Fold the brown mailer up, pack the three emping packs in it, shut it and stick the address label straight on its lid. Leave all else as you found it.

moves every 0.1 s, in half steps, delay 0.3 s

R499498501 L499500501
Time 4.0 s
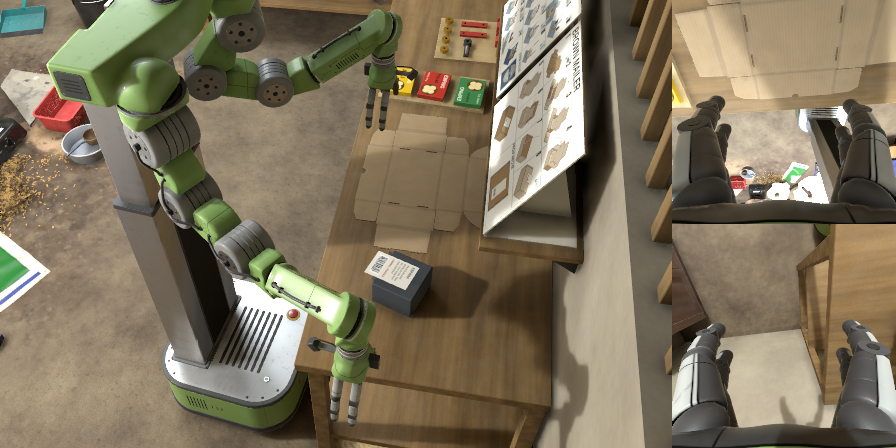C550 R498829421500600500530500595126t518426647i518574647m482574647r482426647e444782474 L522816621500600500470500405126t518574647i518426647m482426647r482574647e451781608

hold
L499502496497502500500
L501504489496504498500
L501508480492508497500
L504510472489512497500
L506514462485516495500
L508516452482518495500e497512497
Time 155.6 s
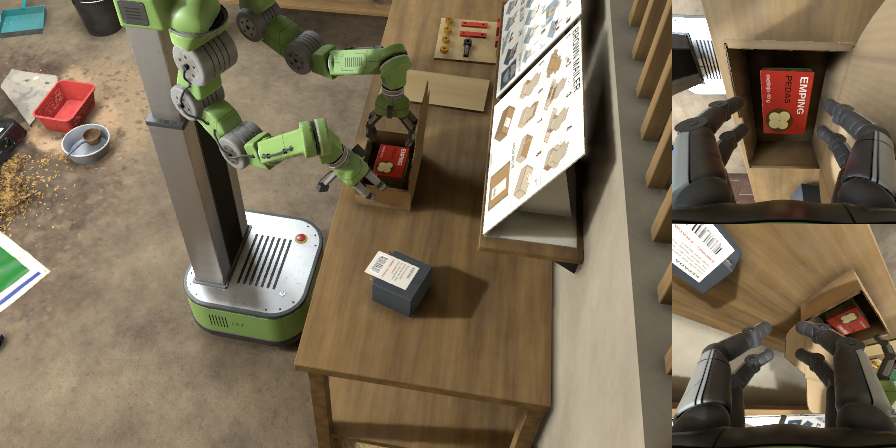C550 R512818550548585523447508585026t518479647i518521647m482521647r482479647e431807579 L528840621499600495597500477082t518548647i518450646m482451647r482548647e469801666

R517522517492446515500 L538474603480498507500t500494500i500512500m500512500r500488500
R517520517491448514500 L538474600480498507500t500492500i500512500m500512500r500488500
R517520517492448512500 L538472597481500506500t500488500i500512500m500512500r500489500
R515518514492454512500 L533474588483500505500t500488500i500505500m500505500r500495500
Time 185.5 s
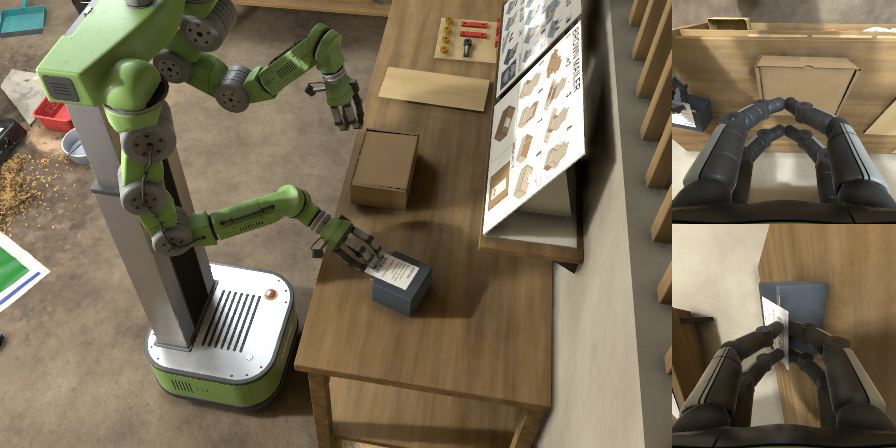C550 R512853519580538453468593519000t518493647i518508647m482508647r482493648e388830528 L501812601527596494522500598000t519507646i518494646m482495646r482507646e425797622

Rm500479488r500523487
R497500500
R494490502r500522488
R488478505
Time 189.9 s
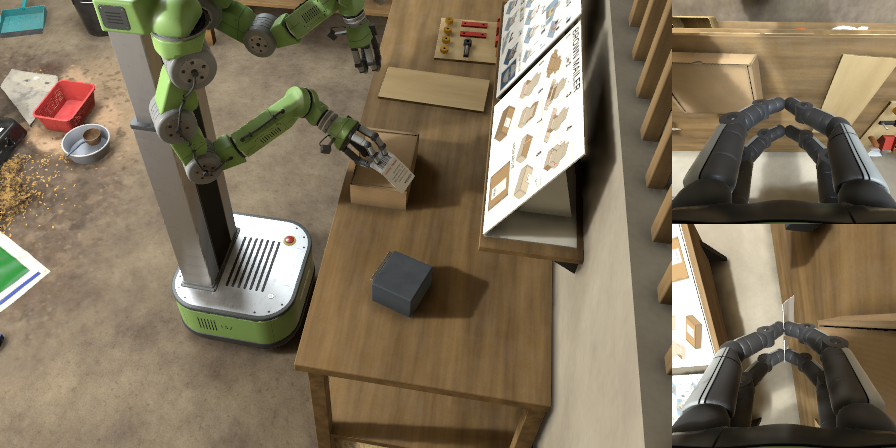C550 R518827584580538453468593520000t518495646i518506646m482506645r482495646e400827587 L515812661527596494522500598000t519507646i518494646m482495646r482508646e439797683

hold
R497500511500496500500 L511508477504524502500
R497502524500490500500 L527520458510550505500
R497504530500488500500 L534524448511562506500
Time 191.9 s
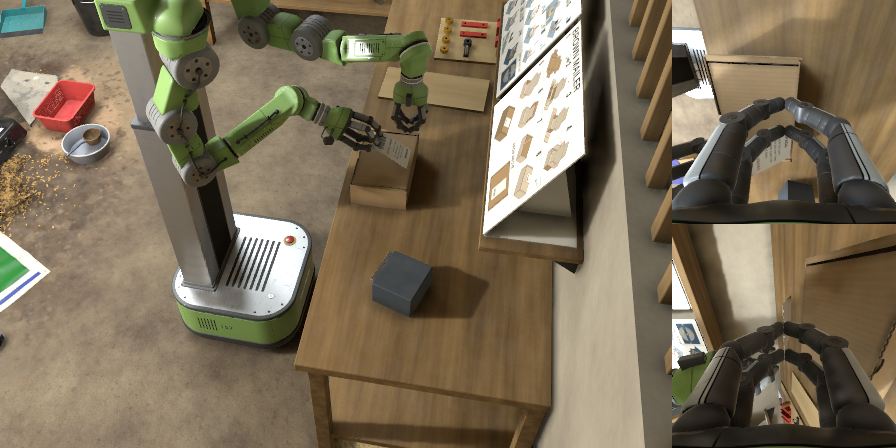C550 R517832606589541479460591509000t518495646i518506646m482506645r482495646e396827583 L539832619499600500597501478000t519507646i518494646m482495645r482508646e475784659

R486532502503500516500 L477530453
R486530502503500513500 L478540460
R488526505503500513500t500515491i500482490m500482491r500522487 L479544468i500503498
R493516504 L484540482
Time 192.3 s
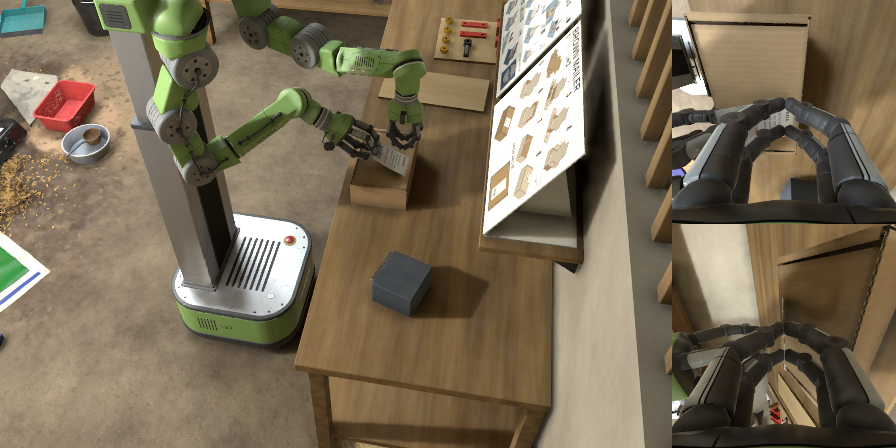C550 R515841606583552481449585512000t518495646i518506646m482506645r482495646e396827584 L535838608499600500597501478000t519507646i518494646m482495646r482508646e474787653

L493534495
L497532503i500503499
R499498501 L499528501
L499518501
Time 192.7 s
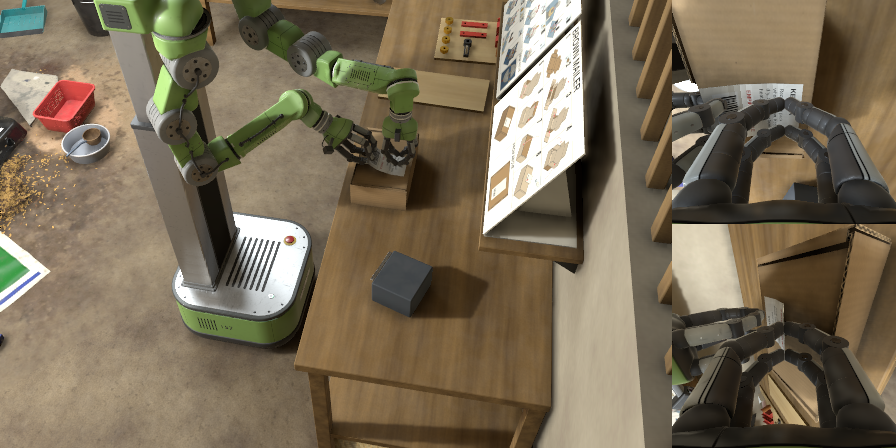C550 R513845607579558482443581513000t518495646i518506646m482506645r482495646e397827584 L532846602499600500597501478000t519507646i518494646m482495646r482508646e472791650

L497514503t500496498i500508497m500508497r500493497
Lt500489495i500516492m500516492r500485492
Lt500485492i500523488m500523487r500478488
L497514503m500522488
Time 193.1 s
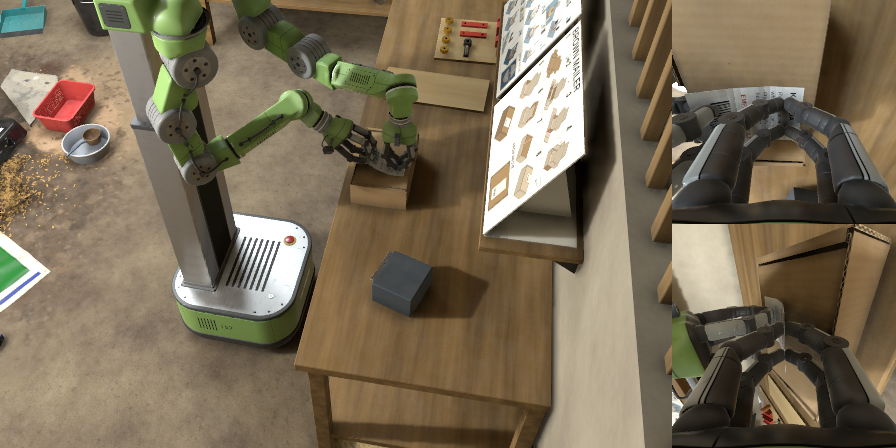C550 R513845607579558482443581513000t518495646i518506646m482506646r482495646e397827584 L532850602500600499598500478000t519506645i518494646m482495646r482507646e472794651

Lt499485493
Rt500511494i500486493m500486493r500517491 Lm500522488
Rt500504498i500495498m500495498r500506497 L496514504
Rt500499500i500501500m500501500r500499500 L496516504i500523488
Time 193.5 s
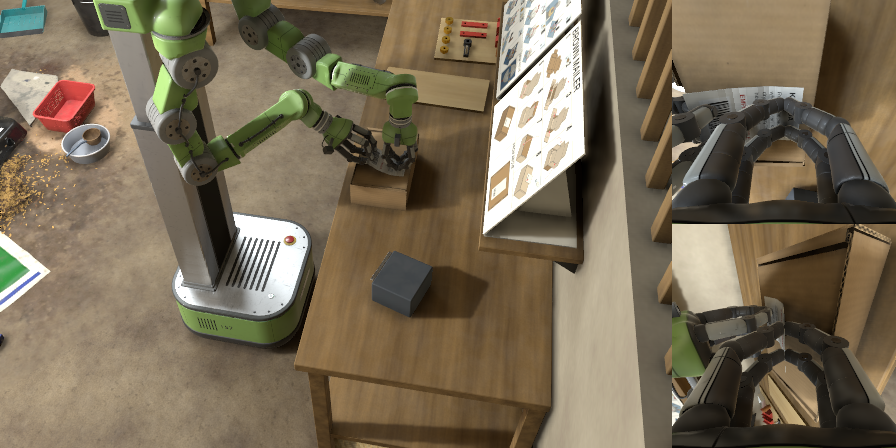C550 R513846607579558482443581513000t518495646i518506646m482506646r482495646e397827584 L532850602500600499598500478000t519505645i518495645m482496645r482506645e472794651

R497498503t500499500i500501500m500501500r500499500 Lt500485493r500478489
Rt500498500i500502500m500502500r500499500
Rt500498500i500502500m500502500r500498500
R497500503t500494500i500506500m500505500r500493500
R490500504t500491500i500511500m500509500r500490500 Lm500523488
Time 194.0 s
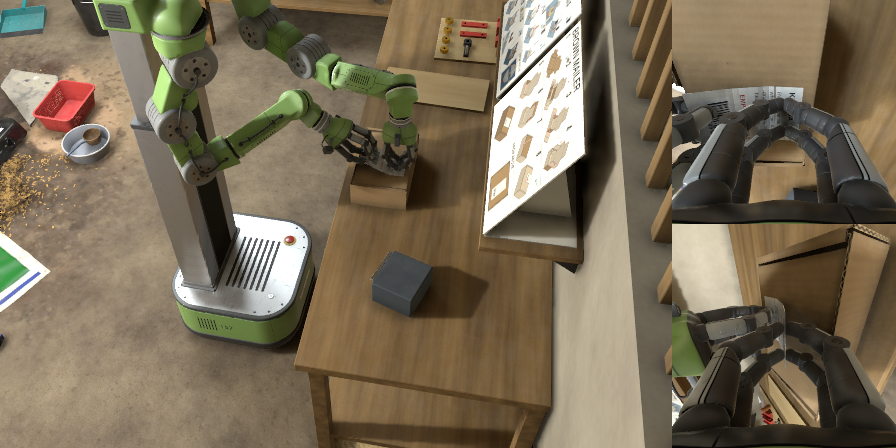C550 R513845607579558482443581513000t518494646i518507646m482507646r482493647e397827584 L532850602501600500598499478000t519505645i518495645m482496645r482506645e472794650

R480498504i500512500
R466498506t500495501i500509499 Li500524488
R450496507
R439490498499502499500i500504498r500499500
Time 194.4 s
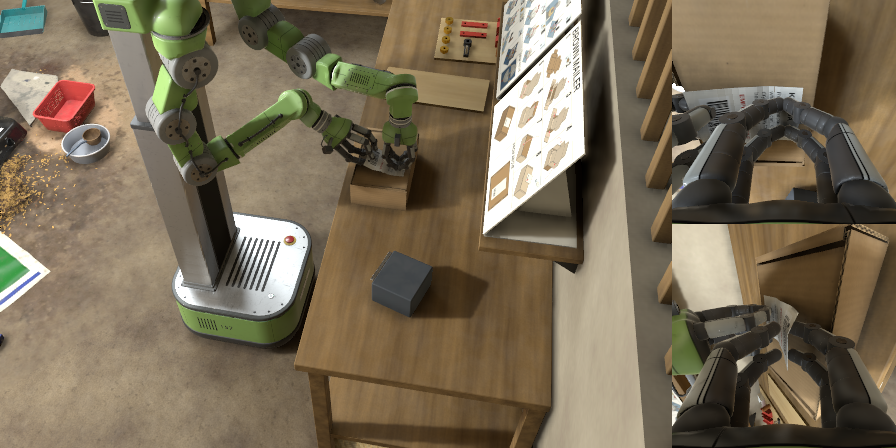C550 R512846607579558482443581513011t518488646i518514647m482512646r482487647e396827584 L532850602501600500598499478000t519504645i518494646m482496646r482506645e472794650

R436480482499502493500t500499500i500502498
R447466456499504487500i500499499
R463456437504510486500i500496501 L497514503
R479454441516524494500 L497500503
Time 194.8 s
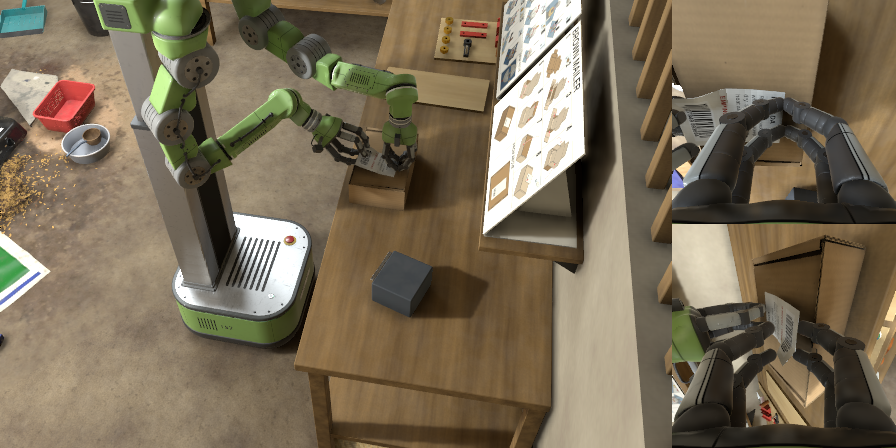C550 R504845608580558482444582513023t518483647i518522647m482518646r482483647e391825579 L532850602500600499598500478000t519504646i518494646m482496646r482506646e472794650

R493458456530538503500i500497501m500500501 L491486502
R499462466538546512500i500498500 L471484507
R500462470542550514500 L454494511
R499462472543550515500 L460516512
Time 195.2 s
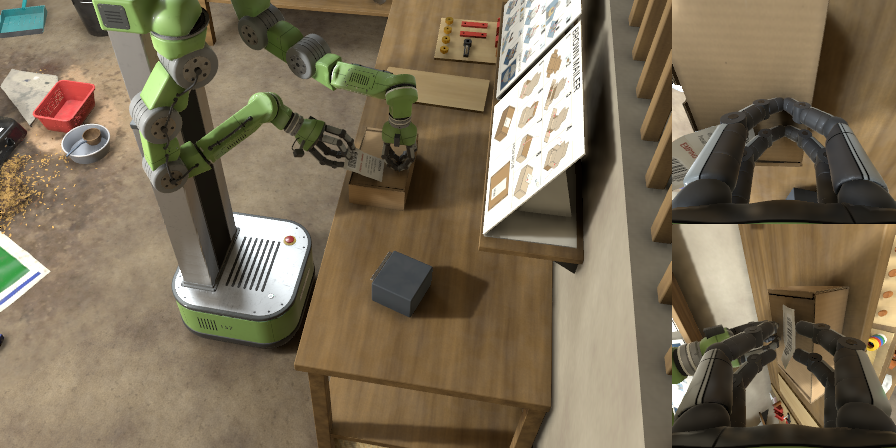C550 R496836597582553478451585521022t518482647i518520646m482518646r482482647e379821574 L532850602500600500598500478000t519505646i518495646m482496646r482507646e472794650

R499462472543550515500 L481526506
R502464469543550515500 L497520503
R506466468544550517500 L499514501
R506466468544550517500 L499498501
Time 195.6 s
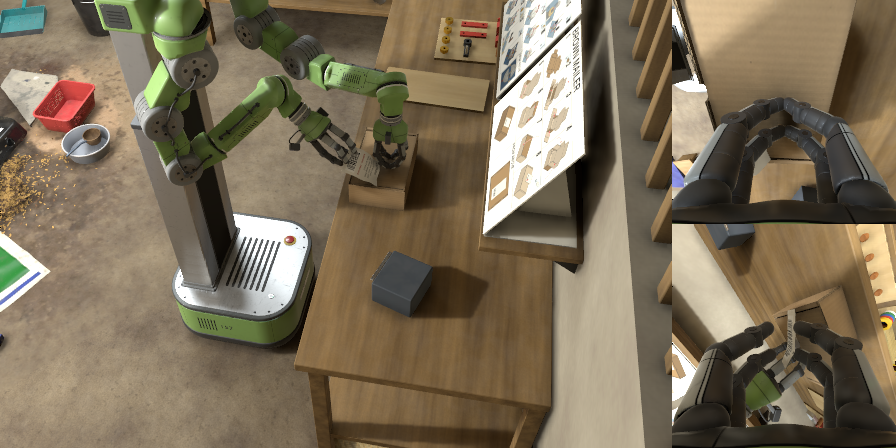C550 R496830590570565471457572555021t518482647i518518647m482518647r482482647e390823582 L526849603500600499597500478000t519505646i518495646m482496646r482507646e467796653

R506464468544550517500m500500499 L494484502
R503464468543550515500 L475484508
R499462469545550514500 L452494513
R495462467545548514500 L458514510
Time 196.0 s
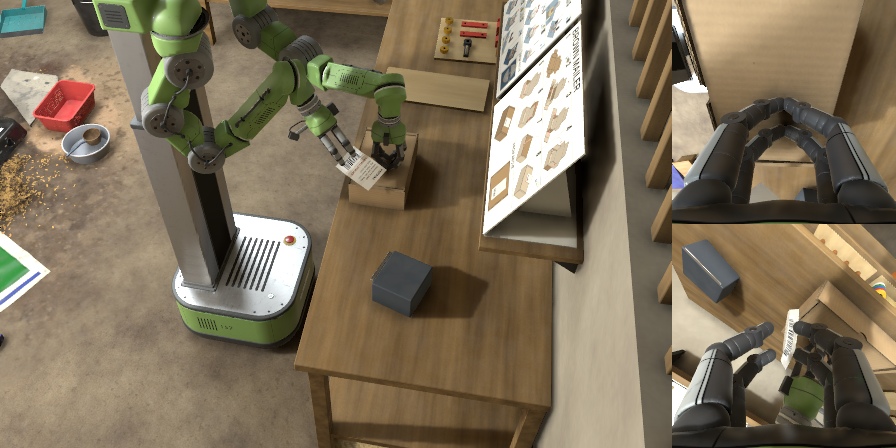C550 R495823583549583473478542588021t518482647i518518647m482518647r482482647e406820589 L525850603500600500597500478000t519505646i518495646m482496646r482507646e467797653

R496466469540546512500 L483526505
R498478480525530510500 L499522501
L501512501
L500498503
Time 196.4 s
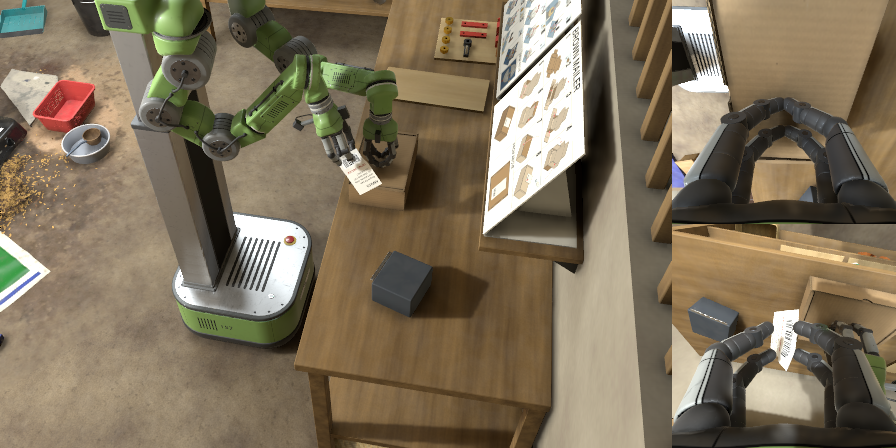C550 R495816576532594487509510599021t518482647i518518647m482518646r482482647e417807589 L519849605500600499597500478000t519505646i518495646m482496646r482507646e462799656

L496484504
L474482507
L454492511
R494496502 L460514512
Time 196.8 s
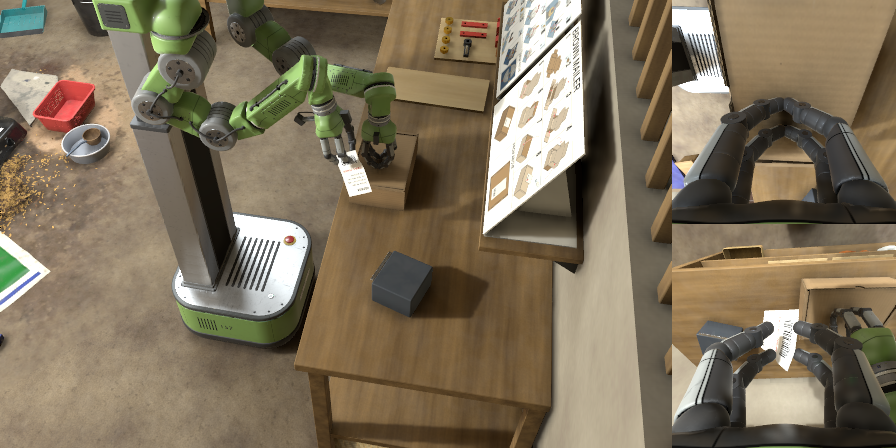C550 R495813574526596494522500597021t518482647i518518647m482518646r482482647e418799587 L518850605500600500597500478000t519505646i518495646m482496646r482507646e462799656

L481528506
L497524500
L501510501
L501480501
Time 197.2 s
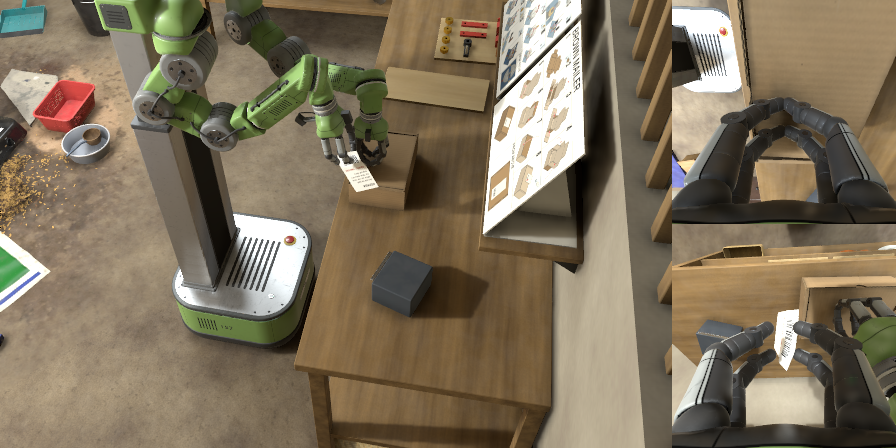C550 R495813573526596494522500598021t518482647i518518647m482518646r482482647e418799588 L513849606500600499598500478000t519505646i518495646m482496646r482507646e457801659

L501446507500496500500m500522487
L502428536495472497500t499492495i500514492m500513492r500486493
L499438571490446495500t500507499i500496498m500495498r500503498
L499448589488430492500t500517500i500484500m500482500r500515500
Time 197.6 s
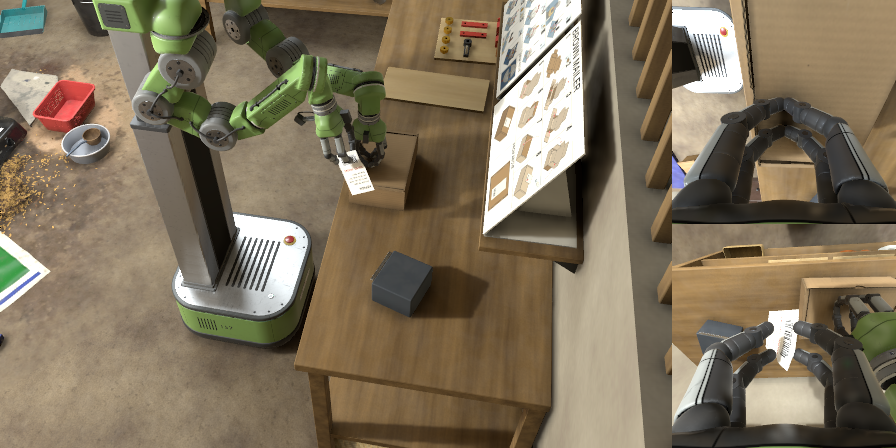C550 R495813574526596494522500598021t518482647i518518647m482518646r482482647e418799587 L512850607500600500597500478000t519505646i518495646m482496646r482507646e457801659

L502452592488426492500t500516501i500482501m500482501r500516501
L504454592489426494500i500486502
L505454590490428495500
L506452588490428495500
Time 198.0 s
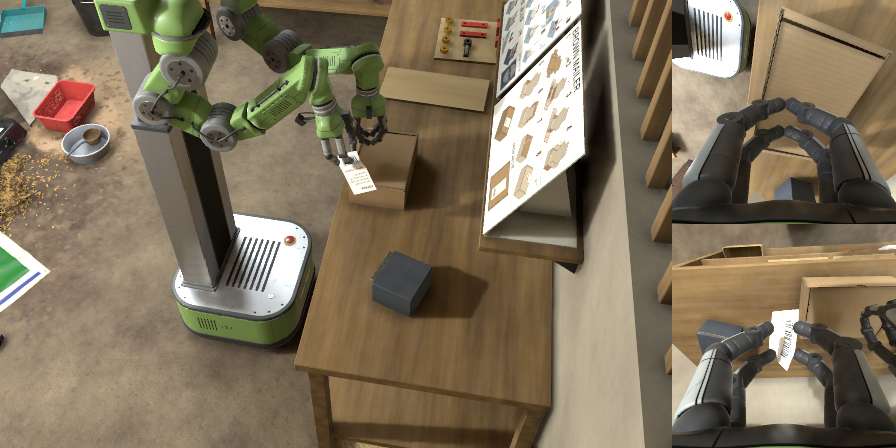C550 R495813573526596494522500598021t518482647i518518647m482518646r482482647e418799587 L513837618505600494599496510004t519512645i518491645m482491645r482510645e452800667

L503452588489426494500i500499500
L502452589489426494500
L502452589489426494500
L505452587490428495500
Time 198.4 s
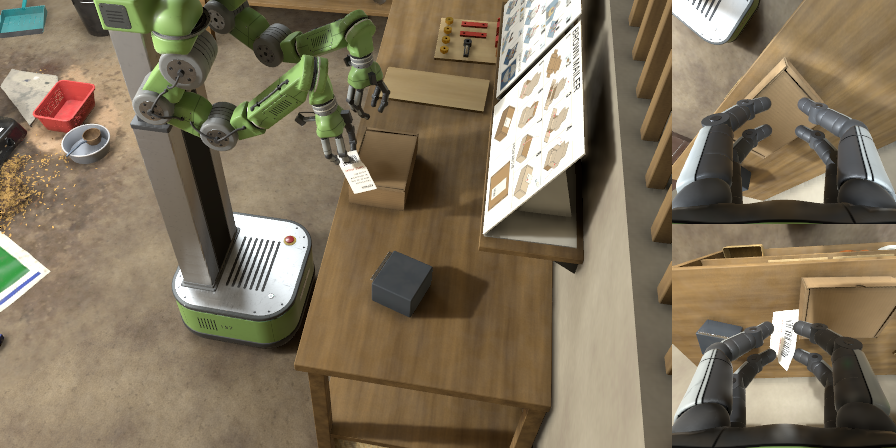C550 R495813574526596494522500598021t518482647i518518647m482518646r482482647e418799587 L514827636514599490581494558029t519523647i518478647m482478646r482522646e446801676

L504458580492436494500
L503472551495458497500
L500488524499480499500
hold
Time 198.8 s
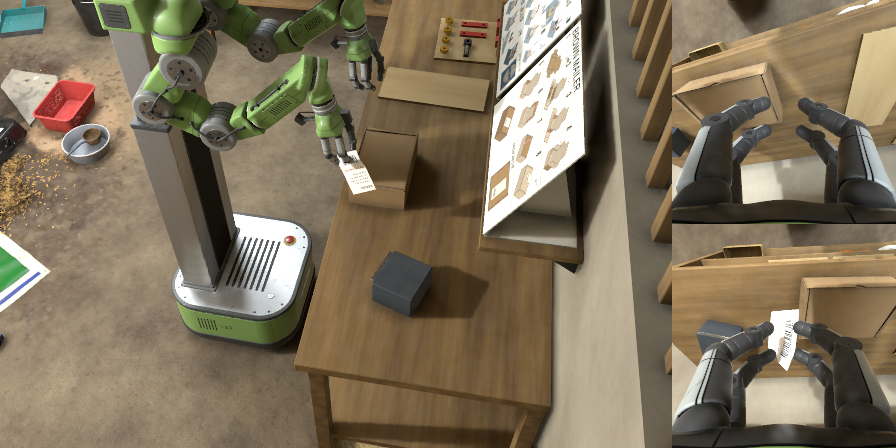C550 R495813574526596494522500598021t518482647i518518647m482518646r482482647e418799587 L515817654524597491541498591029t519523647i518477647m482477646r482523646e441801681

hold
L499498501500498500500
hold
L499498501500500500500
